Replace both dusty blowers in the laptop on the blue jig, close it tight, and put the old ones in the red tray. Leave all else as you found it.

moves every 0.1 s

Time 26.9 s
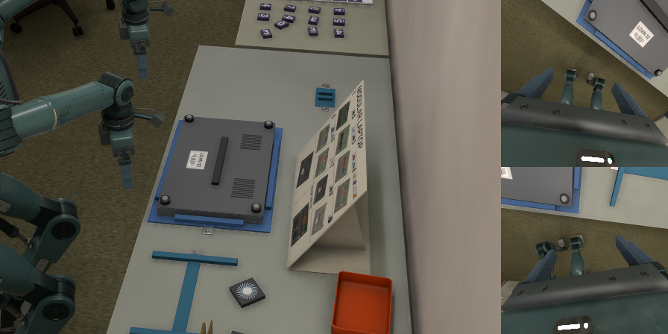C539 R434758558500600500524500403110e391686499 L433745650500600500525500403110e381702703

hold
B504501497
B513502490
B525504479
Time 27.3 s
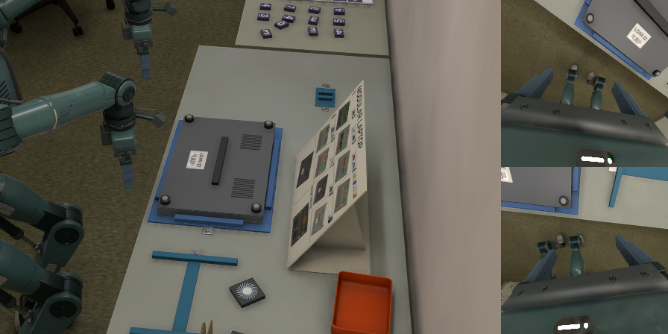C539 R436758558500600500522500402110e392686499 L437745649500600500523500403110e384702703

B538506469
B549507461
B556508455
B561508450
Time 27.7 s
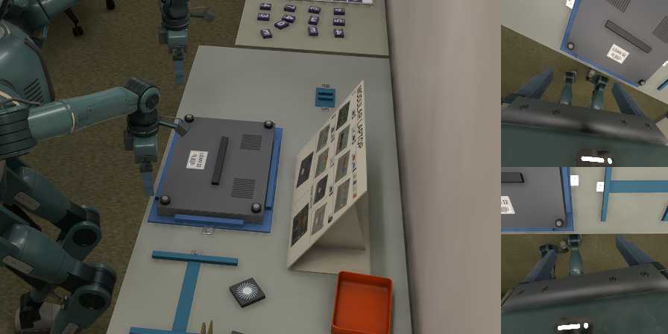C539 R450758552500600500510500400110e398686499 L462745643500600500511500401110e414702703

B563508448
B563508448
B560508451
B553507457
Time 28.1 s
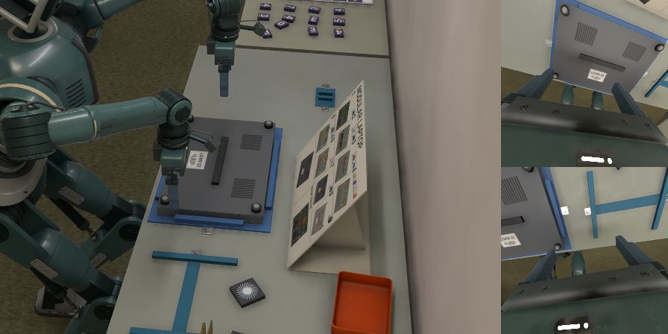C539 R466758542500600500495500400110e407686498 L492745630500600500495500400110e454702697

B545506463
B534505472
B522504482
B509502492
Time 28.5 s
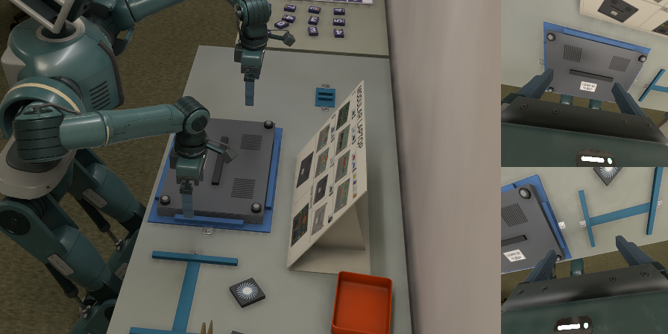C539 R474758536499600500487500401110e412686496 L507746622499600500488500401110e476702690

hold
hold
hold
hold
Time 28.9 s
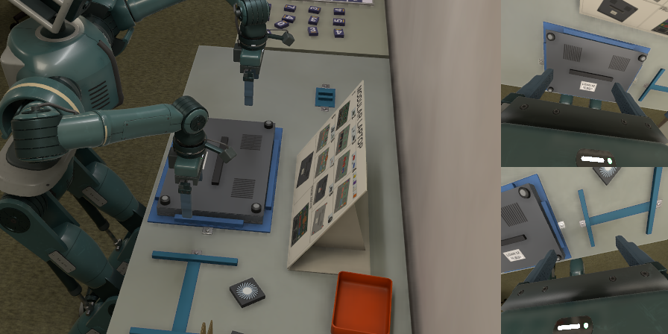C539 R473758536500600500487500401110e412686496 L506745622500600500488500401110e476702690

hold
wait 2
R499500498500501500500
R498500494500504500500
R496499490500507500500
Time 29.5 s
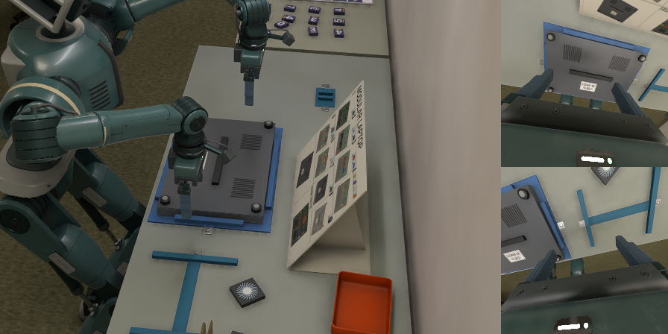C539 R473758535500600500485500401110e411687496 L506745622500600500488500401110e477702690

R494499486499510499500
R491500483499512499500e483503494
R489501480500514499500e481504494
R487502479500517500500e479507492
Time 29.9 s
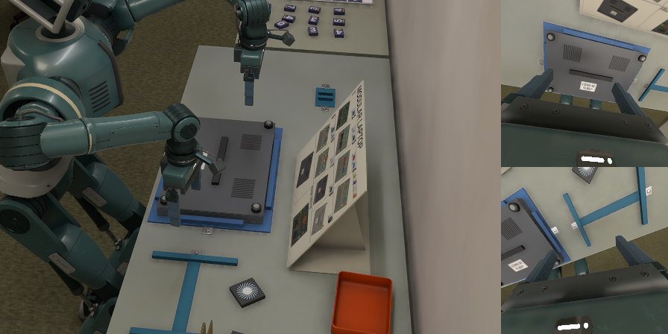C539 R470758528501600499468500405110e404688493 L506745622500600500488500401110e477702690

R485503478501519500500e477511491
R484505479502520500500e475514490
R483508482503521500500e475517490
R482511485503522501500e476521490
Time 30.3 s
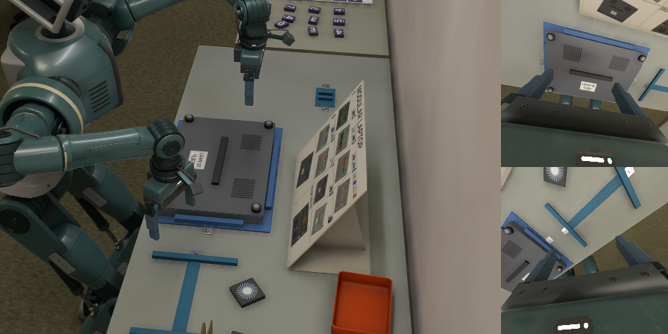C539 R463760519501600502441502419110e394694489 L506745622500600500488500401110e477702690

R481514489504522501500e477526490
R483516494505522501500
R485519501506521502500
R488521507507520503500e490534493
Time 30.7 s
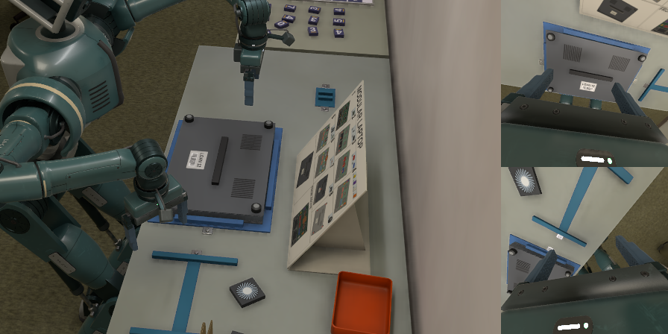C539 R456767516501600509418506443110e385707484 L506745622500600500488500401110e477702690

R490521513507518504500e494538493
R493520519507517504500e499540494
R497519525507514504500e507538495
R500517530506512504500e514538497
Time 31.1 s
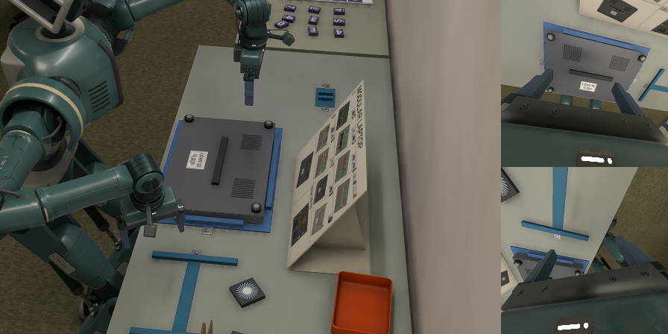C539 R453776524499598520406506466110e385723482 L506745622500600500488500401110e477702690

R501515533505510505500e519534499
R503512535504508504500e524532502
R504509536502506504500e528528503
R504507536500505504500e532520504
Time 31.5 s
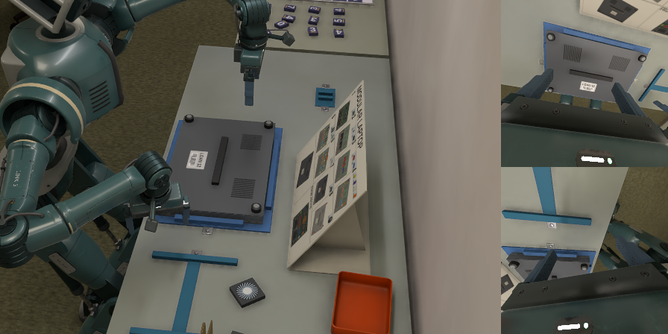C539 R453781539496597525402501478110e395737483 L506745622500600500488500401110e477702690

R504504535498503503500e536513506
R503502533497502502500e535511507
R502500530496502501500e534507508
R501499526495501500500e533502509
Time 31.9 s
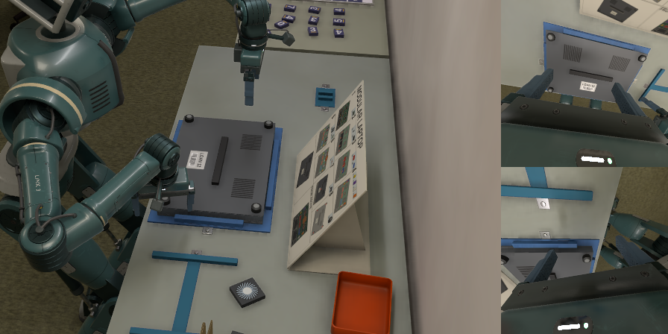C539 R454782553493598521402497482110e410742486 L506745622500600500488500401110e477702690

R501499522493501499500e532498509
R501499519493501499500e530494509
R501498515493500498500e527494510
R500498512493500498500e523493508
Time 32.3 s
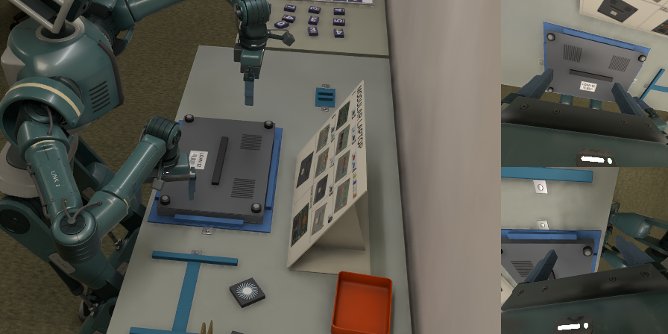C539 R455782562496599511401497483110e423740490 L506745622500600500488500401110e477702690

R500498510494501498500e520492508
R500499507495501498500e516491507
R500499504495500498500e513492506
R500499503496500498500e510494505
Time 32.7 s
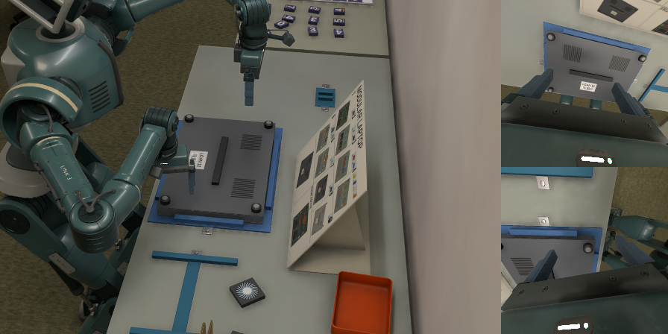C539 R455781565499600502401499485110e430737494 L506746622500600500488500401110e477702690

R500499502
hold
R500500500500500500500
hold
hold
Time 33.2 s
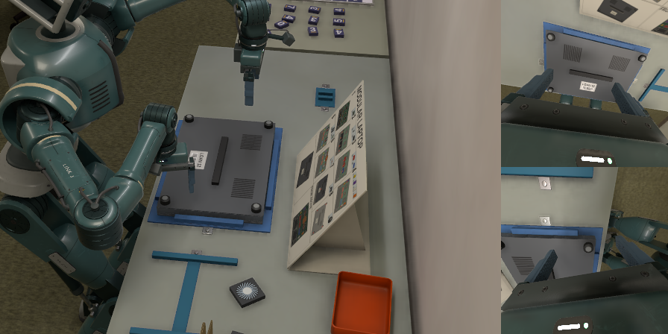C539 R455781565500600500401500485110e432736494 L506745622500600500488500401110e477702690

R500501500500522500460 L493506505500509500460
R500501500499544500460 L485512511500518500460
R500502501499553500460 L476519517500522500460
R500503501500553500460e500498499 L469525522500522500460
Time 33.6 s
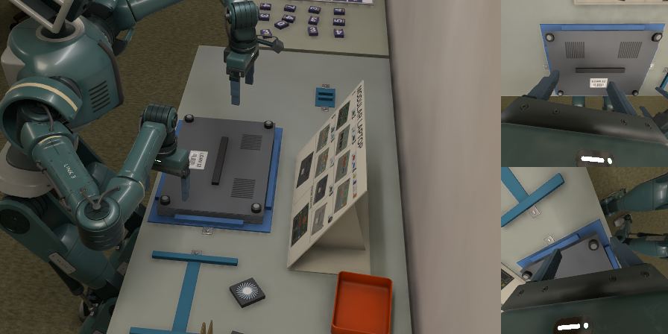C539 R455782566500600500411500545087e432737495 L498752627500600500463500407085e476705697

R500503500500554499460 L465529524500522500460
R500503500500554499460 L465528524500521500461
R500504500500554500500 L465528524500521501500
R500505500500554500500 L465528525501521501500e488514528
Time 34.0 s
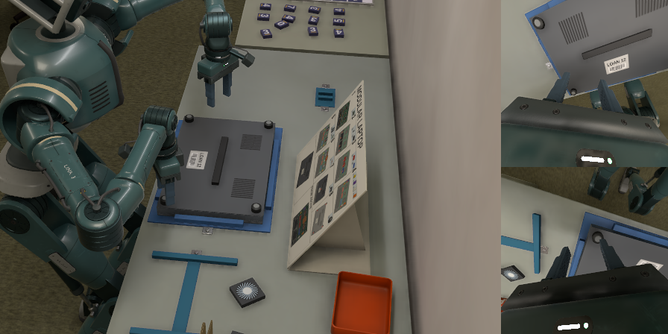C539 R455783565500600499470501595051e432737495 L483764638500600500436500424049e472712710

R500505500500553500500 L465528525501521500500e486511528
R500505500500554500500 L465529524500522500500
R500504500500554499500 L469533521500522500500
R500504500500553499500 L475536518500522500500
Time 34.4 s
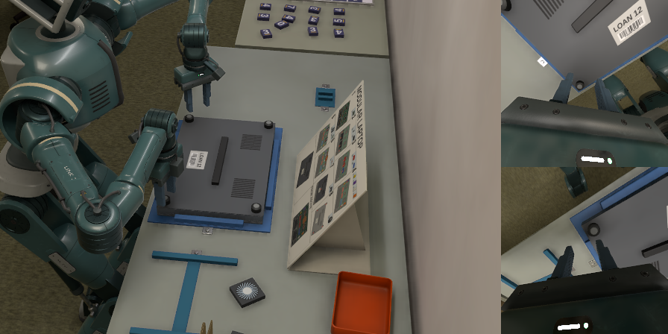C539 R455785566500600499547500588042e432739495 L469778647501600500414500449041e465718721

R500503500500554500500 L484532511501522501500
R500503500500554500500 L493525504500520501500
R500503500500553500500e500501500 L499514501500512500500
R500502500500550500500
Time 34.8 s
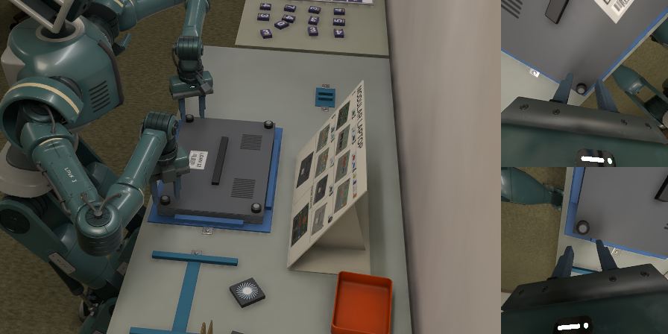C539 R455786566500600499596500529042e431741495 L466787649500600500405500470041e463724724

R500500500500532500500
R500500500500512500500
hold
hold
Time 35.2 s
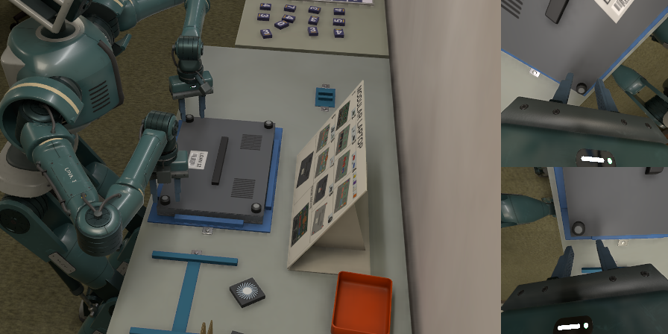C539 R455786566500600499600500509042e431741495 L466786649500600500405500470041e463724724

R498502507500500499500 L498501506500501500500
R496505515501502499500 L496503512500503500500
R496508518 L494505516500504501500
R496511515500502500500 L494506517500503501500
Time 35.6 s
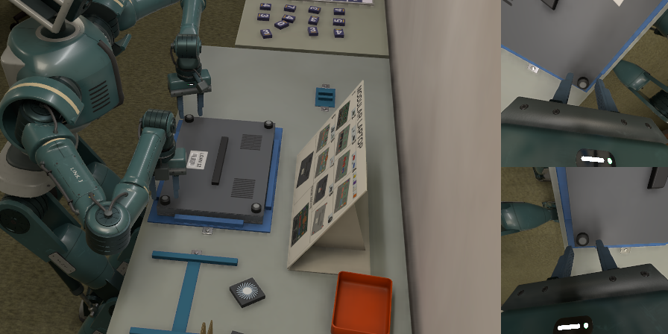C539 R453789571501600500600499507042e435744498 L464788654500600500404499474041e460725728

R498514508 L495508514501502500500
R499514502500501500477 L497511509501502500500
R500510500 L498512504
L499512501500500500478
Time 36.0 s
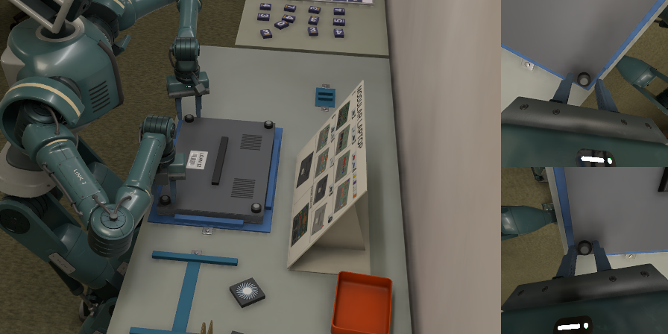C539 R453794573500600500600500506026e436747500 L462792658500600501403500476040e456727732

L500508500
R500500500500495500500
R500500500500475500500 L501501500
R500500500500452500500 L500501500500496500500
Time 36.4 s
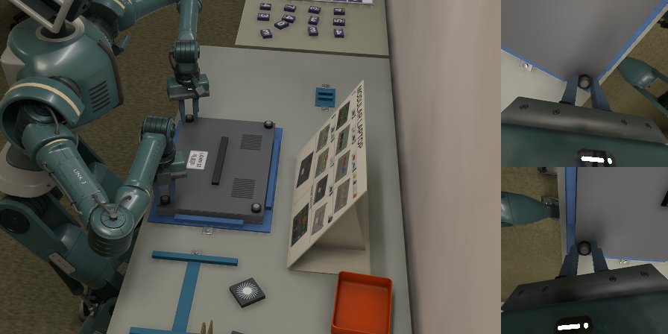C539 R453794573501600500595499530024e436747500 L462794658500600500403500475024e456728732

R500500500500442500500 L500501500500475500500e500499501
R500500500500439500500 L500501500500453500500
R500500500499440500500e503491499 L500501500500442500500
R500500500499440500500 L500501500500439500500
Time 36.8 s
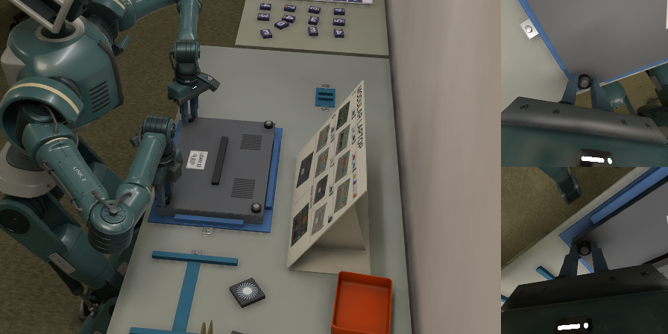C539 R453794573500600501536499593024e436744499 L463794658500600500440500420024e456729732

R500500500499440500500 L499501500500439500500e500500500
R500500500499439500500 L499501499500438500500
R500500500499439500500 L499501499500439499500
R500500500499439499500 L499501499500438499500
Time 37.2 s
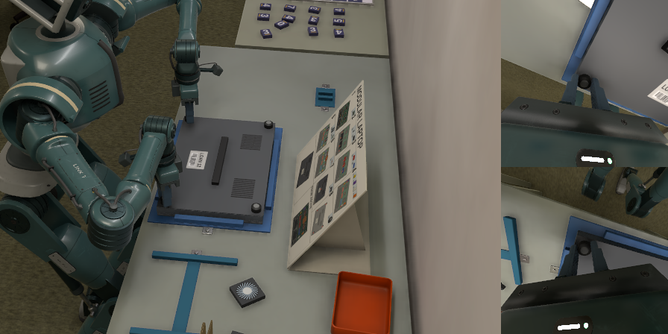C539 R453794573500600501449499586024e437741499 L463794658500600500526500403024e455729732

R500500500499440499500e504492502 L499501499500439500500
R500500500499440499500 L499501498499439500500
R500500500499439499500 L499501498499439500500e500501500
R500500501499439499500 L499501498499439500500
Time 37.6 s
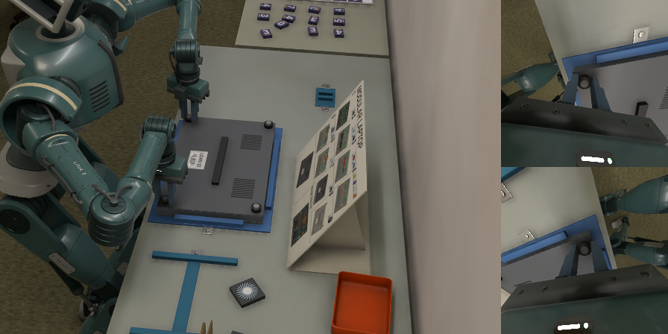C539 R453794573499600501401499514024e437738499 L462794658500600501592501460024e455731732

R500500501499439499500 L500501497499438500500
R500500501499439499500 L500501497499439500500
R500500501500439499500 L500501497499439499500
R500500501500439499500e501492498 L500501497500439499500e502501500
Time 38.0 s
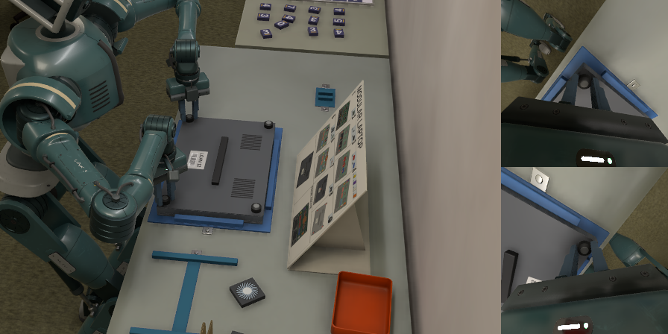C539 R453794572500600500428500431024e438736499 L462794658499600501588500547024e455733732

R500500501500439499500 L501501497500438499500
R500500501500439500500 L501501497500438499500
R500500501500440500500 L501501498500439499500
R500500501500439500500 L501501498500439499500
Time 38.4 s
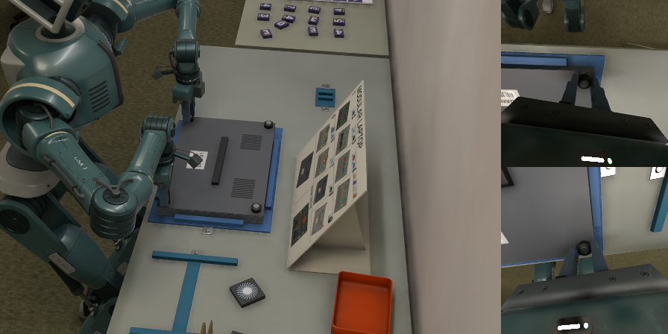C539 R453794573500600500509500400024e439734499 L462794658499600500518500598024e454734732

R500500500500439500500e501493500 L502501498500439499500e501501498
R500500500500440500500 L502501498500439499500
R500500500500439500500 L502501499501438499500
R500500500499443500500 L501501499501439499500
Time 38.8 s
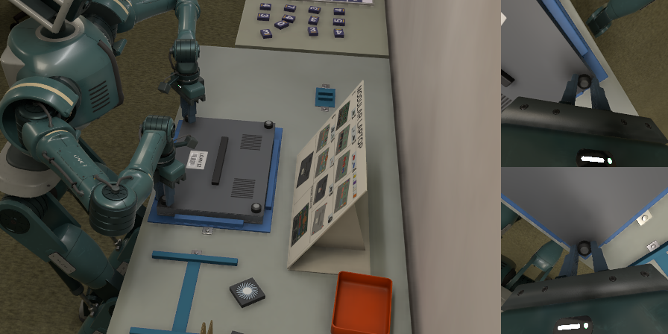C539 R453794573500600501583500445024e439731499 L462794658499600500434500575024e454735733

R500500500499465500500 L501501499501439499500e502502499
R500500500500487500500 L501501499500443500500
L501501500500463500500
hold
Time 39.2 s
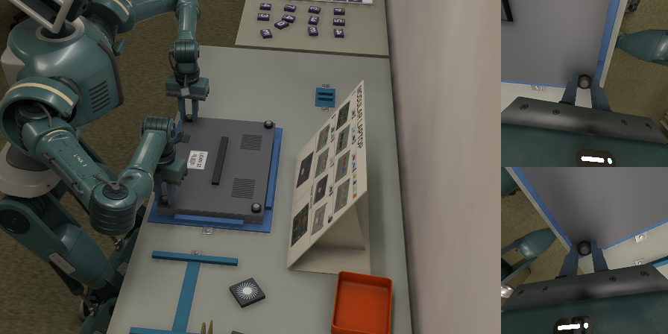C539 R453794573500600501593500464024e439731499 L462794658500600500402500520024e454736732

hold
hold
R500500500500499500514 L501501500500498500514
R500500500500502500500 L501501500500501500500
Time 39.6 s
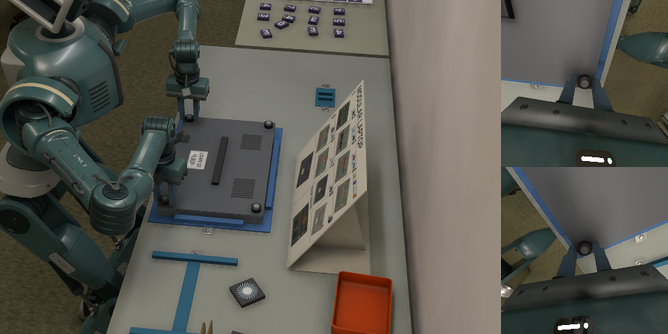C539 R453794573500600501593500464035e439731499 L462794658500600500402500518034e454736732

R500500500500524500500 L500500500500523500500
R500500500500547500500e501501502 L499500500500547500500
R500500500500558500500 L500500500500558500500
R501500500500560500500 L500500500500560500500
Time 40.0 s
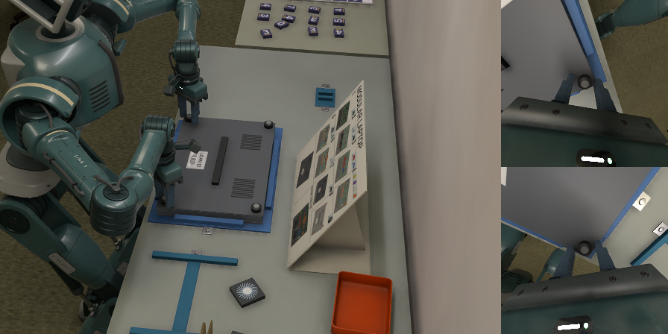C539 R453794573500600500550500414038e439732499 L462794658500600500435500576038e454736732

R500500500501560500500 L500500500500560500500e501495500
R500500500501561500500 L500500500500561500500
R500500500500561500500e500503500 L500499500500561500500
R500500500500560500500 L500500500500560500500
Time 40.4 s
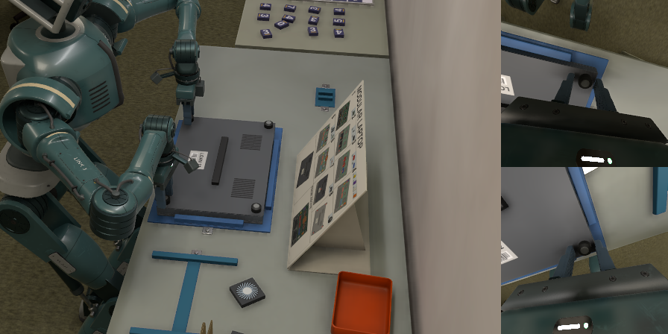C539 R453794573500600500463500407038e439734499 L462794658500600500519500598038e455734732

R500500500500560500500 L500500500500560500500
R500501500501561500500 L500500500500561500500e501495499
R500500500501561500500 L500500500500561500500
R500500500500561500500 L501500500500561500500
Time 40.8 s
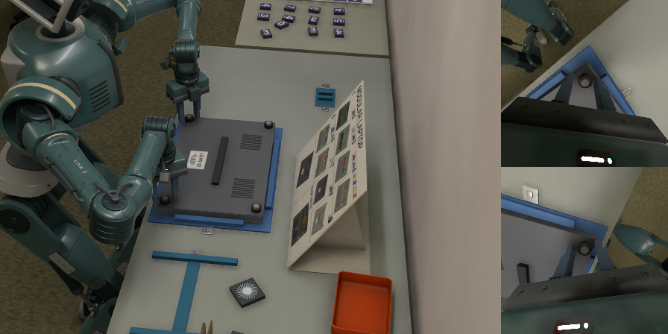C539 R453794573500600500404500471038e438737499 L462794658500600500589500546038e455732732

R500500500500561500500e500503500 L500500500500561500500
R500500500500560500500 L500500500500561500500
R500500500501560500500 L500500500500560500500e501495499
R500500501501561500500 L500500500500560500500
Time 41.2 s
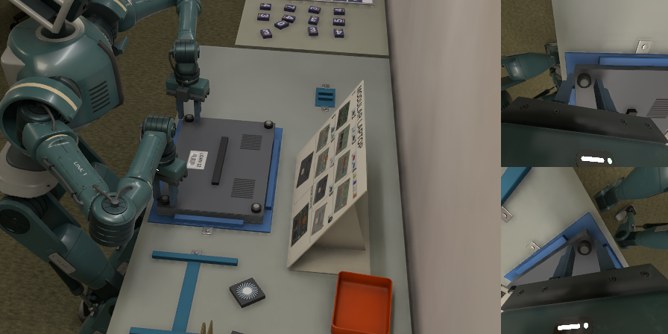C539 R453794573500600501418500557038e438739499 L462794658500600500591500459038e455731732

R500500500500560500500 L500500500500560500500
R500500500500560500500 L500500500500561500500
R500500500500561500500 L500500500500561500500e501496498
R500500500500561500500 L500500500501560500500
